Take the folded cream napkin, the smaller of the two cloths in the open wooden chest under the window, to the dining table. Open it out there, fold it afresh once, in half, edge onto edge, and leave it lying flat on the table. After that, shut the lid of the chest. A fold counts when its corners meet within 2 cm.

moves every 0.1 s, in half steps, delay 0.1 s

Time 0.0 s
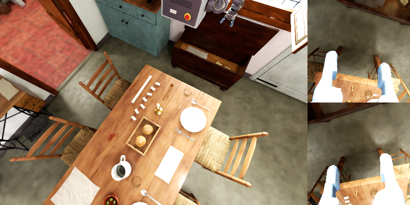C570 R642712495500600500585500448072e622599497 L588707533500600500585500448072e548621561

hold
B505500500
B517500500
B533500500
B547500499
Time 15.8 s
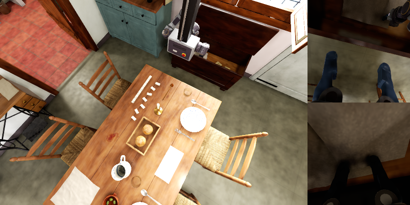C570 R652930563487597480585501447034e641825541 L607840564500600500585500448072e567754592

R499502497498500499490
R499502497498500499490
R499502497500500500490
R499502497500500500491
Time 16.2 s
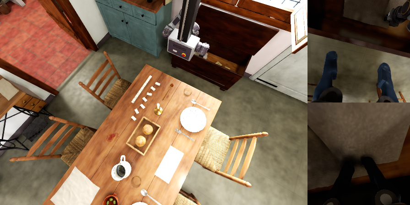C570 R652930563487597480585500447016e641825541 L607840564500600500585500448072e567754592

R499502497500500500493
hold
R498500499500500500495
hold
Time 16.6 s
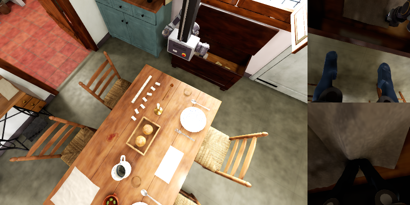C570 R652930563487597480585500447002e641825540 L607840564500600500585500448072e567754592

hold
hold
hold
hold
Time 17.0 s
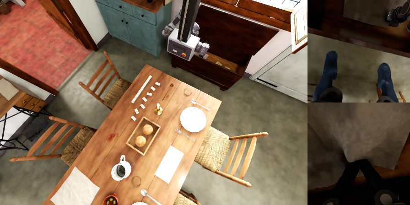C570 R651930563487597480585500447002e641825541 L607840564500600500585500448072e567754592

R501494503
R504484505
R508468509
R513450514
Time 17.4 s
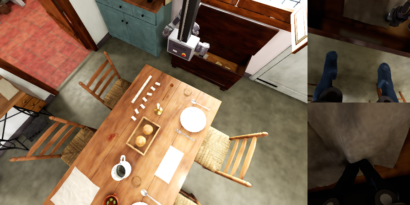C570 R652929563487597480585500447001e642824541 L607840564500600500585500448072e567754592

R517428519
R520408521
R521390519
R522378517
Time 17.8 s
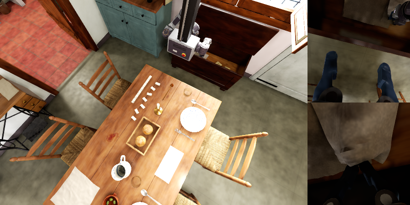C570 R654918566487597480585500447001e645812548 L607840564500600500585500448072e567754592

R522366515
R518356513
R516348512
R516346509
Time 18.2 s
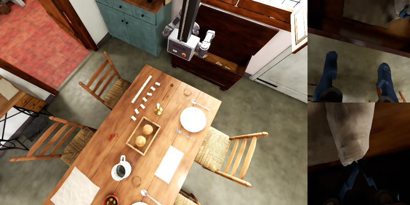C570 R658897568488597481585500447001e647792554 L607840564500600500585500448072e567754592

R512344507
R508344507
R501344505
R494344503
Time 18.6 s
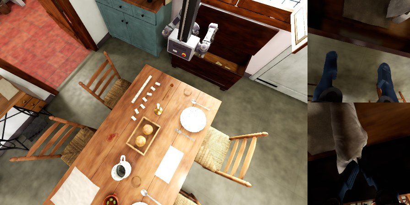C570 R660873570488597481585500447001e646770553 L607840564500600500585500448072e567754592

R486346501
R478346499
R472346496
R470346497
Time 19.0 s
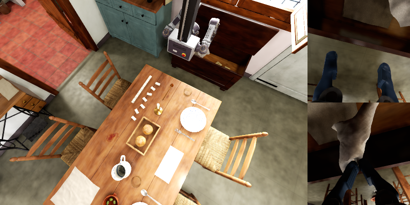C570 R657849570488597481585500447001e641750547 L607840564500600500585500448072e567754592

R468346496
R468346496
R468344496
R468344496
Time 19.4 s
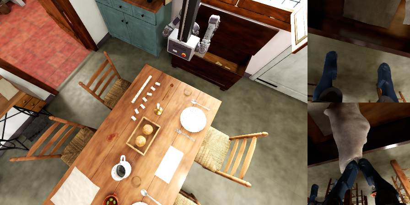C570 R653829569488597481585500447001e633735537 L607840564500600500585500448072e567754592

R468346496
R468350496
R472364496
R476382498
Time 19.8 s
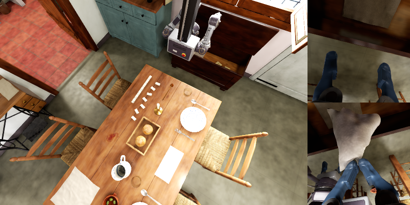C570 R648802568488597480585500447001e628726524 L607840564500600500585500448072e567754592

R480410498
R487434499
R491462499
hold
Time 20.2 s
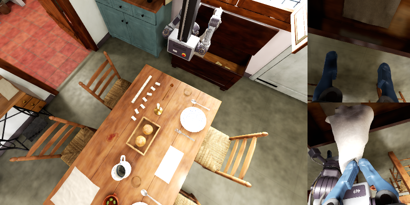C570 R645788568487597480585500447001e627722517 L607840564500600500585500448072e567754592

hold
R500498500
hold
hold
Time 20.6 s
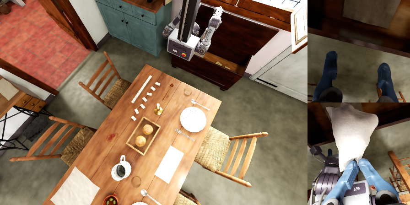C570 R645787568487597480585500447001e627722516 L607840564500600500585500448072e567754592

hold
hold
hold
hold
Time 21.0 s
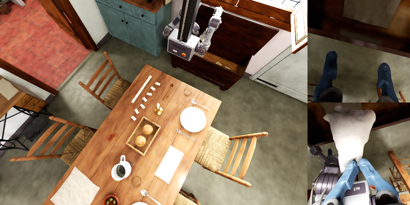C570 R645787568487597480585500447001e627722516 L607840564500600500585500448072e567754592

hold
hold
hold
hold
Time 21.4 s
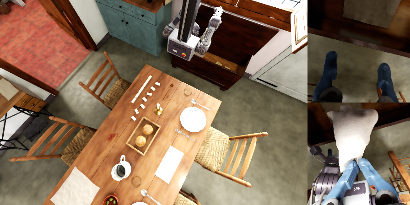C570 R645787568487597480585500447001e627722516 L607840564500600500585500448072e567754592

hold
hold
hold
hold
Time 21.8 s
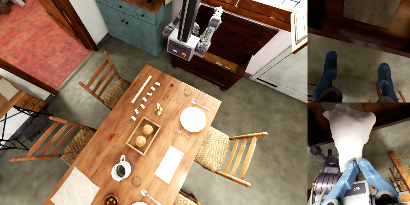C570 R645787568487597480585500447001e627722516 L607840564500600500585500448072e567754592

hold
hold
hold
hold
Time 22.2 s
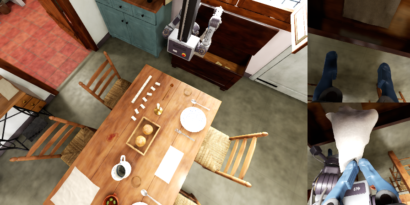C570 R645787568487597480585500447001e627722516 L607840564500600500585500448072e567754592

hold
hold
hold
R500496500 L500496500
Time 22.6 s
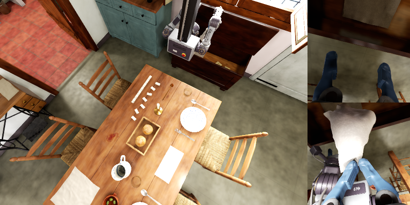C570 R645787568487597480585500447001e627722516 L607840564500600500585500448072e567754592

R500488500e502490501 L500490500e500490500
R500478500e502478501 L500478500e500478500
R500468500e501466503 L500468500e500466500
R500456500e501456503 L500456500e500456500
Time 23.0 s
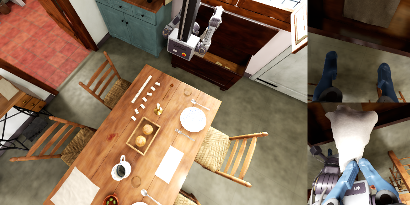C570 R645785568487597480585500447001e627721516 L607838564500600500585500448072e567753592

R500446500e500448500 L500446500e500448500
R500434500e501442498 L500434500e497438501
R500432500e502440497 L500432500e496434500
R500432500e502440497 L500432500e497434498
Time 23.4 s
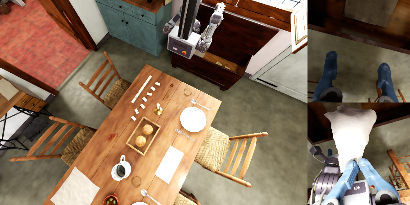C570 R645776568487597480585500447001e627714516 L607830564500600500585500448072e567746592

R500436500e503442499 L500436500e498438499
R500442500e502442501 L500442500e500442500
R500444500e501442503 L500444500e502444501
R500444500e502442501 L502444501e502444501
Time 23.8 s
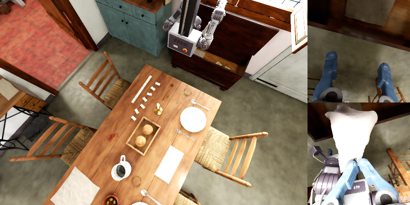C570 R645767568487597480585500447001e627705516 L607821564500600500585500448072e566736592

R500444500e502442501 L500444500e500444500
R500442500e502442501 L500442500e500442500
R500442500e502442501 L500442500e500442500
R500440500e502442501 L500440500e500440500
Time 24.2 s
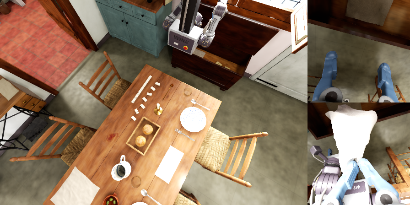C570 R645757568487597480585500447001e627696516 L607811564500600500585500448072e566727592

R500442500e502442501 L500442500e500442500
R500440500e502442501 L500440500e500440500
R500442500e502442501 L500442500e500442500
R500440500e502442501 L500442500e500442500
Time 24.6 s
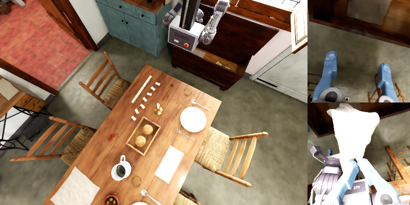C570 R645748568487597480585500447001e627687516 L607802564500600500585500448072e566718592

R500444500e502442501 L500444500e500444500
R500442500e502442501 L500444500e500442500
R500444500e502442501 L500442500e500442500
R500442500e501442503 L500442500e500442500
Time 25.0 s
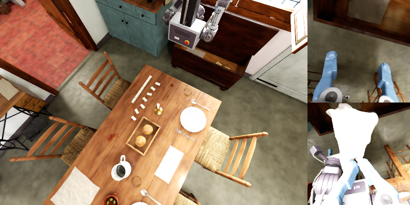C570 R645739568487597480585500447001e627678516 L607793564500600500585500448072e566709592

R500442500e502442501 L500440500e500442500
R500444500e501442503 L500444500e500444500
R500442500e502442501 L500442500e500442500
R500442500e502442501 L500444500e500442500
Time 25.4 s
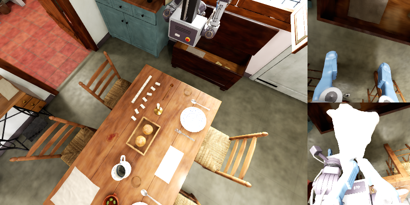C570 R645730568487597480585500447001e627669516 L607784564500600500585500448072e566700592

R500442500e502442501 L500442500e500442500
R500444500e501442503 L500444500e500444500
R500450500e500442504 L500450500e502446501
R500460500e500448504 L500460500e504454500
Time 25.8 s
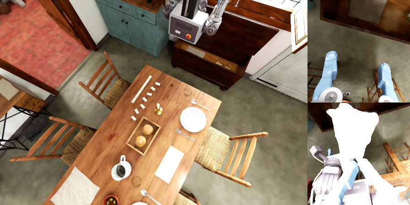C570 R645722568487597480585500447001e627660516 L607775564500600500585500448072e566691592

R500470500e500460504 L500470500e504466500
L500482500
hold
hold
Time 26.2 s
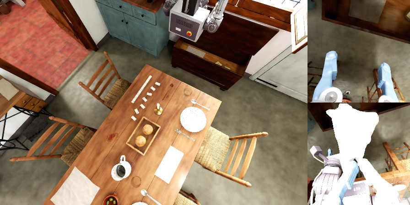C570 R645717568487597480585500447001e627653516 L607771564500600500585500448072e567685592

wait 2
R500498500 B499500498
B493501492
B485504481
B475507468
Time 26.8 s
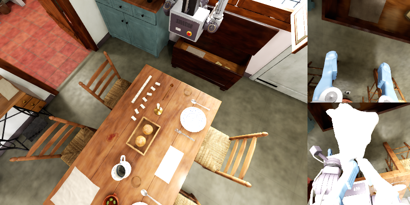C570 R645717568487597480585500447001e626652515 L607771564500600500585500447072e567685591

B466509456
B457511446
B451513438
B445515430
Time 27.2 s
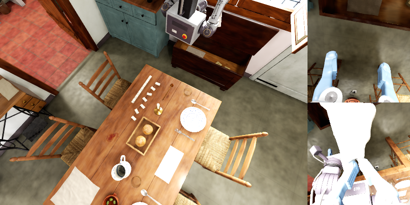C570 R641717552485597481579500439001e616652499 L603771552500600500580500439072e566685582

B441517424
B438519419
B436519417
B435519417
